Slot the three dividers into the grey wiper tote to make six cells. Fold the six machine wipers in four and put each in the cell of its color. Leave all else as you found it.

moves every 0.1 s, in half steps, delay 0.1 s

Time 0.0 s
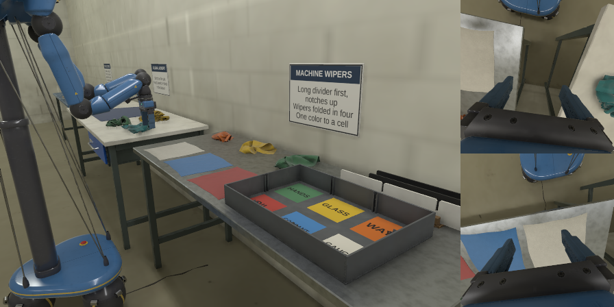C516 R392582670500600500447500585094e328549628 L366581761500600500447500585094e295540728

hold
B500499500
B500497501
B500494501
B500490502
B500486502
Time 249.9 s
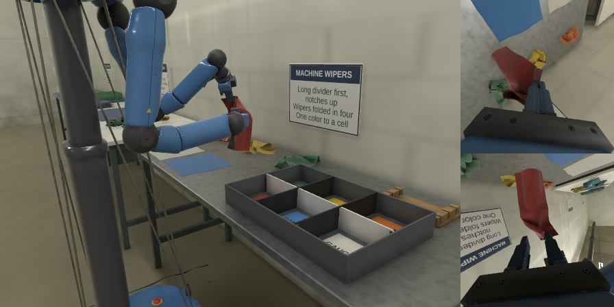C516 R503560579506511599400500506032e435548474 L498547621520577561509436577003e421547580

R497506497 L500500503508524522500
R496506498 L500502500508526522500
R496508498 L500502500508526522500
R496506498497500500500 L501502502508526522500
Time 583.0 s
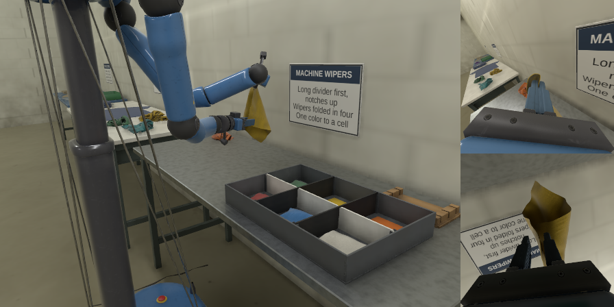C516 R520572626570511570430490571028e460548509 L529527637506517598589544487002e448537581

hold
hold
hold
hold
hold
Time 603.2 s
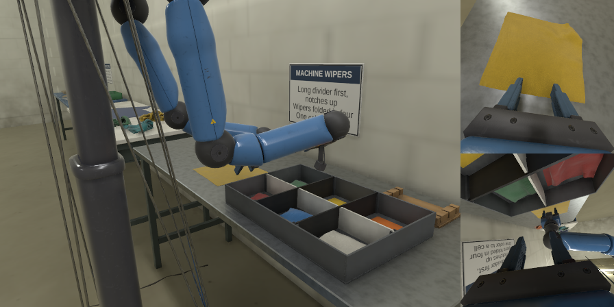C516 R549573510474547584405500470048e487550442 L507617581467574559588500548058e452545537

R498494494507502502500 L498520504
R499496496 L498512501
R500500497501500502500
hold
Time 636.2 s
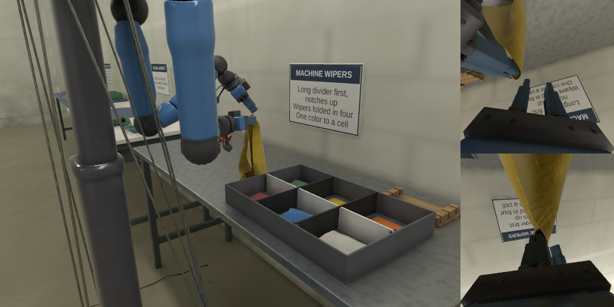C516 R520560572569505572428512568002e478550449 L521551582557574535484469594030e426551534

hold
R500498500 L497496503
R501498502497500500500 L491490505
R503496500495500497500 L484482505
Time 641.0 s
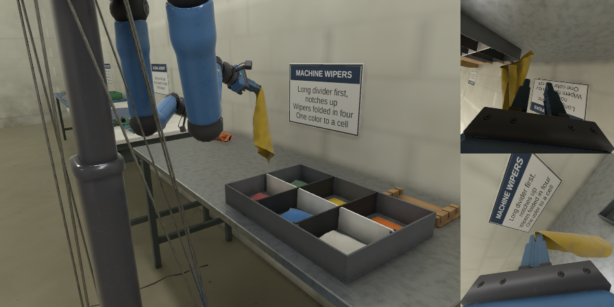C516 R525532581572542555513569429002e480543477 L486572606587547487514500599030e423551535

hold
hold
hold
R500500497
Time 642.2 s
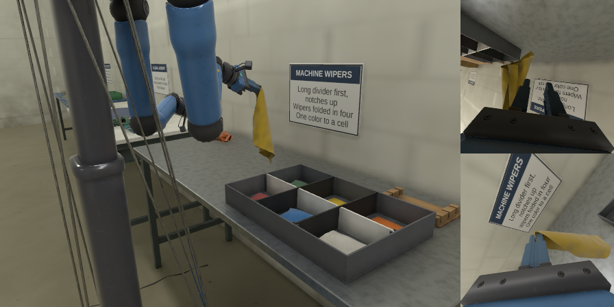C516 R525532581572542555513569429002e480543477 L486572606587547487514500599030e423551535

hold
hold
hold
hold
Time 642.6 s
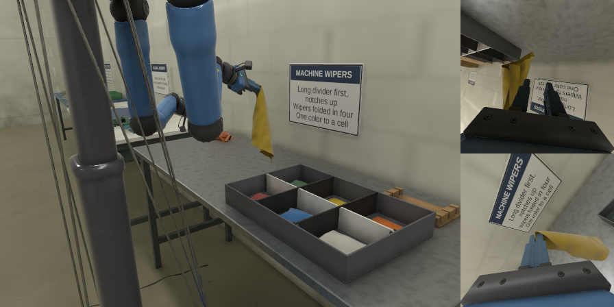C516 R525532581572542555513569429002e480543477 L486572606587547487514500599030e423551535

hold
hold
hold
hold
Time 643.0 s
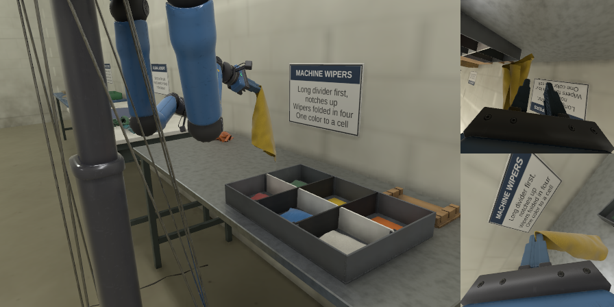C516 R525532581572542555513569429002e480543477 L486572606587547487514500599030e423551535

hold
hold
hold
hold
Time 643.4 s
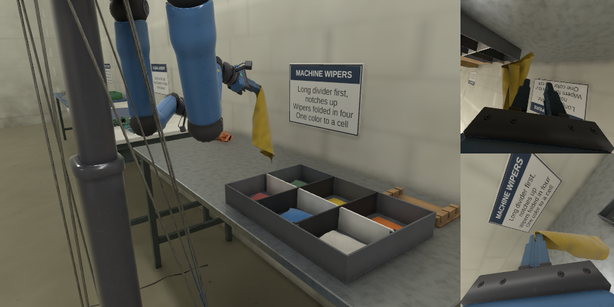C516 R525532581572542555513569429002e480543477 L486572606587547487514500599030e423551535

hold
hold
R501498502500496500500 L504500499499502498496
R504496505500490500500 L510502497496504495500
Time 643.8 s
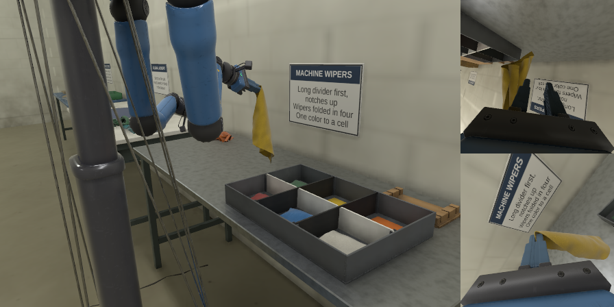C516 R525532581572542555513569429002e480543477 L486572606587547487514500599030e423551535

R505494506500486500500 L519502495494506492500
R506492511500482500500 L523500494492508491500
R509490514499478498500 L529502492491510489500
R507488515500474500500 L535502492489510486500
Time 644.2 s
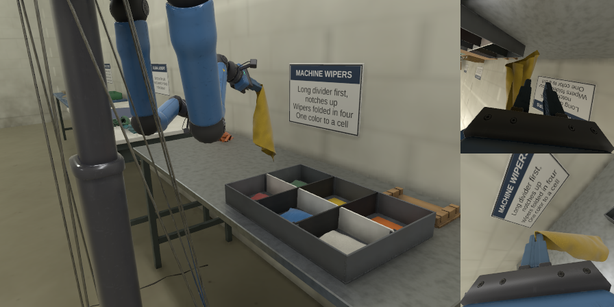C516 R527530583563543565523569432002e482544475 L491572605589540479521505598026e423550539

R507486515500474500500 L535502492486512486500
R507488515500472500500 L535502492486512486500
R507488515500472500500 L535502492489512486500
R507488515502472499500 L535502492489512486500
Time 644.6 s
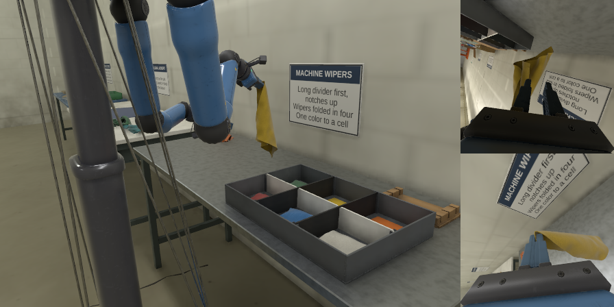C516 R528528586550543575535569437002e485544475 L498573603591528469529511595026e425550544

R507486515502472499500 L535504492486512486500
R509486514500474500500 L535502492486512486500
R509488514500474500500 L535502492489510486500
R506490513500472500500 L535502492489510486500
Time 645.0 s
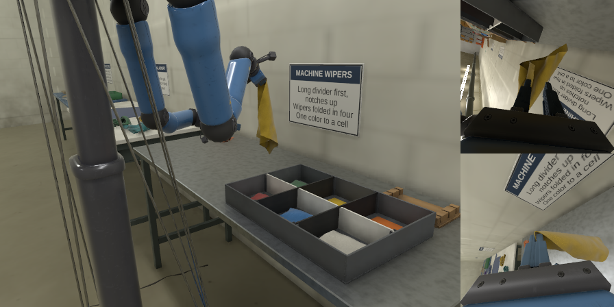C516 R530525590532543585549569447002e490543476 L507574601589513457541517590026e429548553

R506488513500472500500 L532502492487512487500
R507488512500474500500 L532502492487512487500
R506490511500476500500 L529502494490510488500
R503490507500480500500 L523502497492508491500
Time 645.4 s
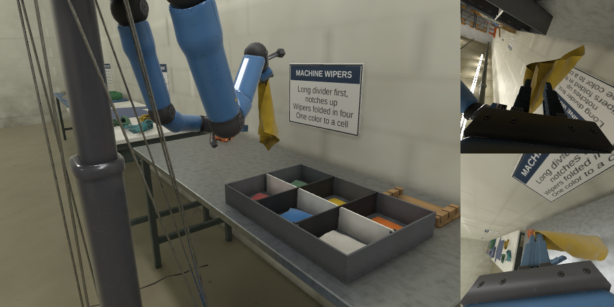C516 R532523593514543589558569458002e495541478 L514574600586500449550521584026e435545561

R502492506500486500500 L517500496494506492500
R501496504500490500500 L512500496495504494500
hold
R499498498 L500498500
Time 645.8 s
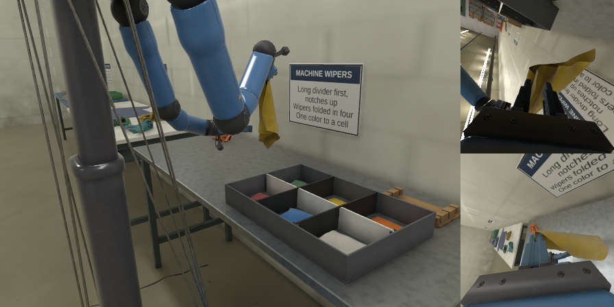C516 R532522594507543590562569462002e498539480 L517575599584494446554521581026e438543566

hold
hold
hold
hold
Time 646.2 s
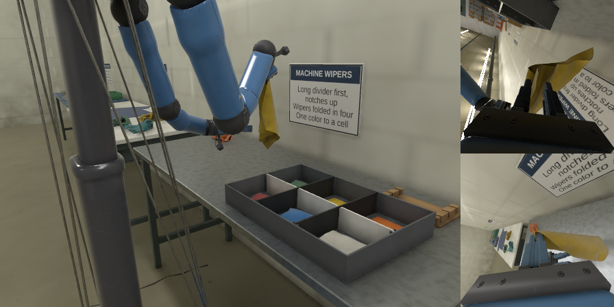C516 R532522593507543590561569462002e498539480 L517575599584494446554521582026e437543566

hold
hold
hold
hold
hold
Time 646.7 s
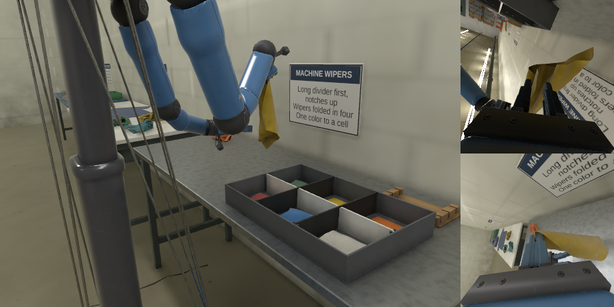C516 R532522593507543590561569462002e498539480 L517575599584494446554521582026e437543566

hold
hold
hold
hold
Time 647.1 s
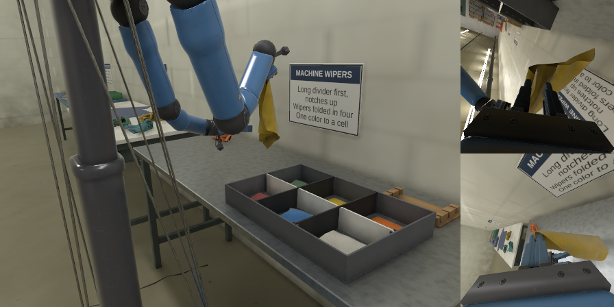C516 R532522593507543590561569462002e498539480 L517575599584494446554521582026e437543565

hold
hold
hold
hold
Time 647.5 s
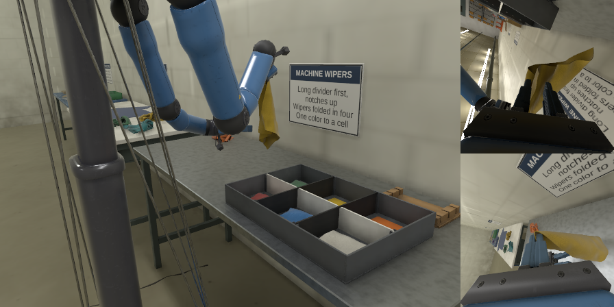C516 R532522593507543590561569462002e498539480 L517575599584494446554521582026e437543565

hold
hold
hold
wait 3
L506498495
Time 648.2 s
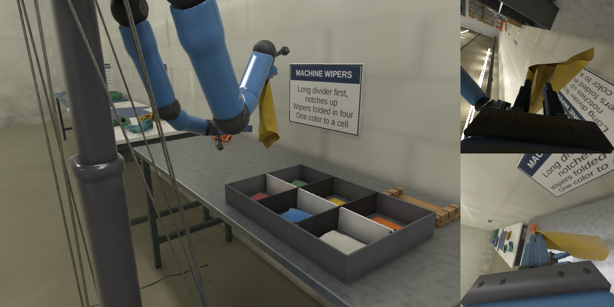C516 R532522593507543590561569462002e498539480 L517575599584494446554521582026e437543566

L515498490
L521498485500502500500
L528498480
L530496480
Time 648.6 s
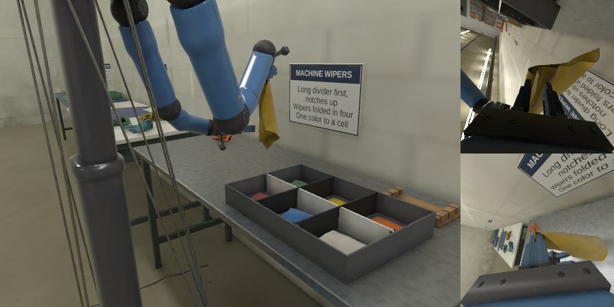C516 R532522593507543590561569462002e498539480 L522574596584494445554521581026e439543564

L529496479
L530496480
L529496479
L523496484
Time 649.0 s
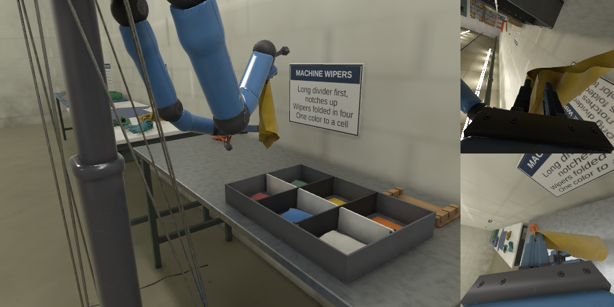C516 R532522593507543590561569462002e498539480 L529573592584494445554521581026e441544562

L517498489
hold
hold
hold
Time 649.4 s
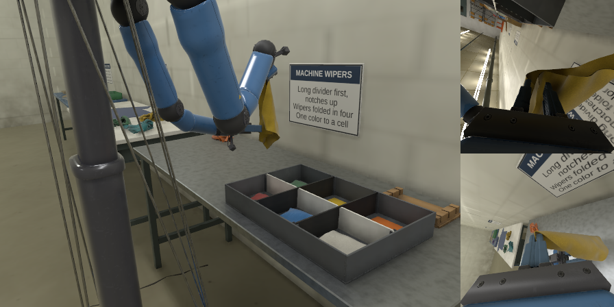C516 R532522593507543590561569462002e498539480 L531573590584494446554521581026e441544561

L499500498500500500474
hold
hold
hold
hold
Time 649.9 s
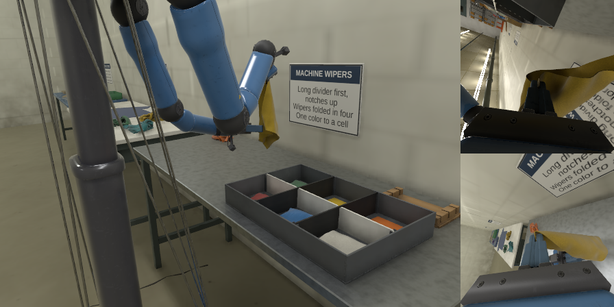C516 R532522593507543590561569462002e498539480 L531573590584494445554521581002e441544561

hold
hold
hold
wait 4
R500500500501502502500 L497498505504500502500
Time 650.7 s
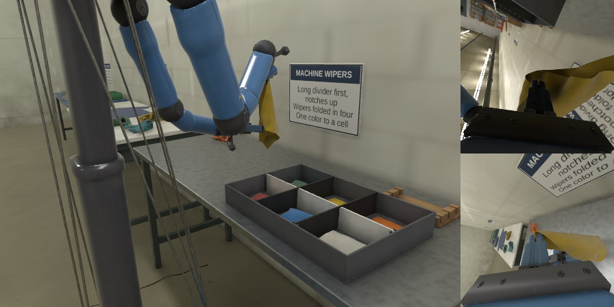C516 R532522593507543590561569462002e498539480 L531573590584494445554521581002e441544561

R501500502502504506500 L494498512510500502500
R501502502500508510500 L492498519517498505500
R503502503500510513500 L489498524521498506500
R503502503500514516500 L485498533526498507500
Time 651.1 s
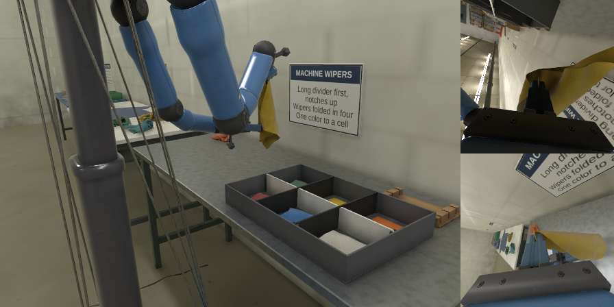C516 R532522594509543590556573460002e497539480 L529573593584502446553515583002e440544562

R504504502500516518500 L483496539529498507500
R506506501501518520500 L481494544532498508500
R506508501501518520500 L481494544533498509500
R506510501501516520500 L481492544533498509500
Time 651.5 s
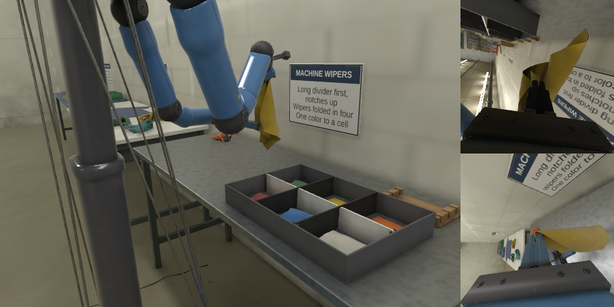C516 R533523594513544589542579455002e497539480 L526573601584516449552501586002e439544563

R507512499501516520500 L480490545532498508500
R507514497501518520500 L480486545532496508500
R507516497501518520500 L481484546533496509500
R506516498501518520500 L480484545533498509500
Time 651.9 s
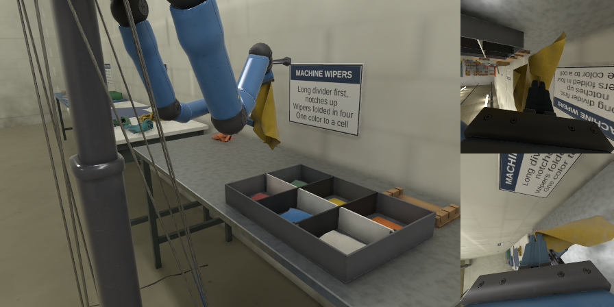C516 R535527594519546587520585451002e496540480 L521570612583536458550481584002e438543565

R507518499501518520500 L480482545532498508500
R507522499501518520500 L481480544530498509500
R506524501501516520500 L483478542530498509500
R504524502501516520500 L483476542533498509500
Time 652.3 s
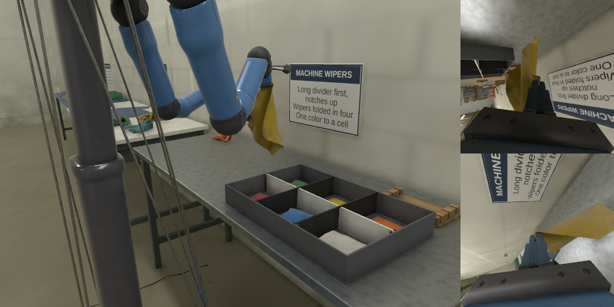C516 R537531594523549584500586450002e495540480 L517566622581550470551465578002e437542567

R504526502501518520500 L484474541533498509500
R501528504501518520500 L485472538532498508500
R499528506500518518500 L486472537532498508500
R499526508500516518500 L488474536532496508500
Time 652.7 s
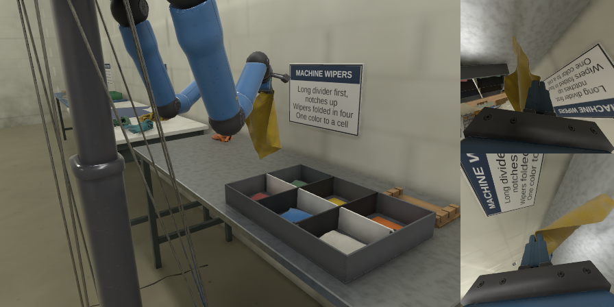C516 R537537595526552582483586451002e495540480 L514561630578560483553451570002e437542568

R499526511501516520500 L488476533533498509500
R499526511501518520500 L490476532533498509500
R497526513501518520500 L491474530532498508500
R496524514501516520500 L491478528532498508500
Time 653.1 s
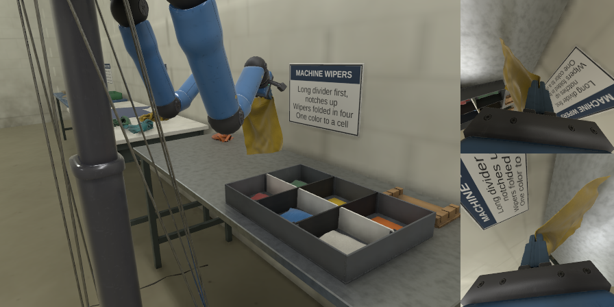C516 R537543598529556578462581456002e494539482 L511555639574568503555437555002e438542568

R494522515501516520500 L492480525532498508500
R494518515501516517500 L493482523529498507500
R496514511501512514500 L495486519523498507500
R496510508499508511500 L496488514517498505500
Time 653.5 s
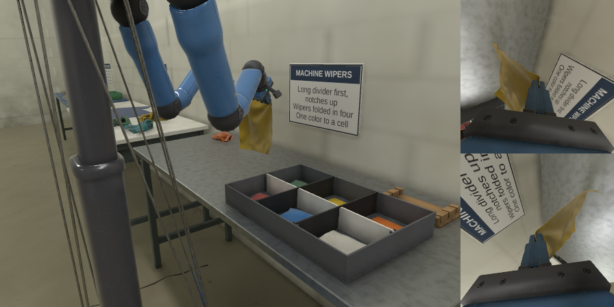C516 R536548601530560575446575462002e494537485 L509551645569569519559430541002e438543567

R498506507499506508500 L496492508513498503500
L498496504
R500500500
hold
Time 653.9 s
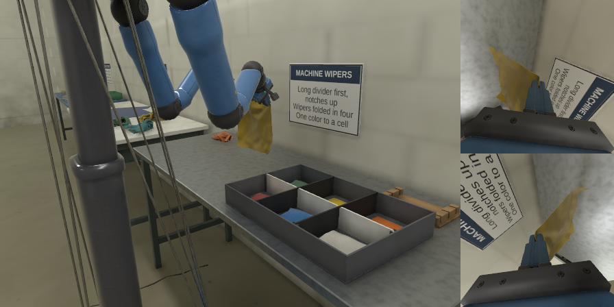C516 R536549602529561573441572464002e494537486 L509549646568569525559428536002e438543566

hold
hold
hold
hold
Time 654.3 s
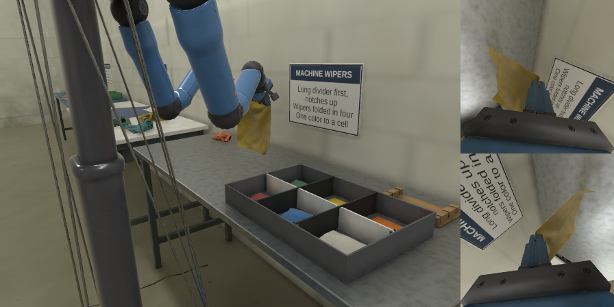C516 R536549602529561574441572464002e494537486 L509549646568569525559428536002e438543566

hold
hold
hold
hold
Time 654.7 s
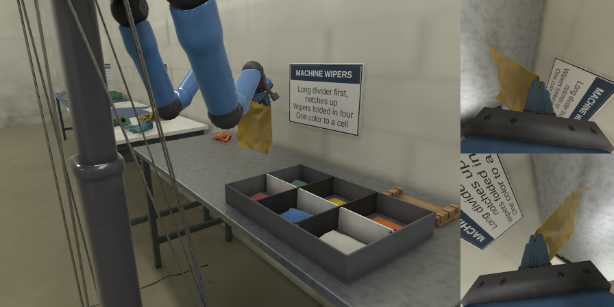C516 R536549602529561574441572464002e494537486 L509549646568569525559428536002e438543566

hold
hold
hold
hold
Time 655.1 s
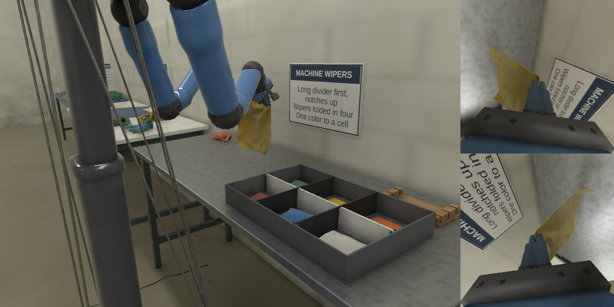C516 R536549602529561574441572464002e494537486 L509549646568569525559428536002e438543566

R506502501 L506500501
R514504501 L513504503
R521506504 L522506505
R528508506501500502500 L529508507
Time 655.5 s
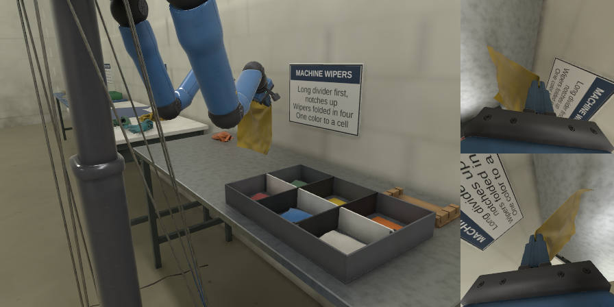C516 R538550602529561574441572464002e495536487 L510550647568569525559428536002e439542567

R536512507 L536510509
R543512509 L540512511
R543512509 L542512510
R543512509501500502500 L542510510
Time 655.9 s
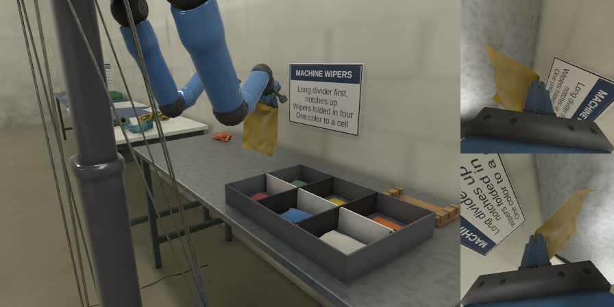C516 R546553604529561574441572464002e499534489 L519553649568569525560428536002e443540569

R542512510 L542512510
R542514507500498500500 L539514510
R535516505502498499500 L533516506
R527520501 L527518504
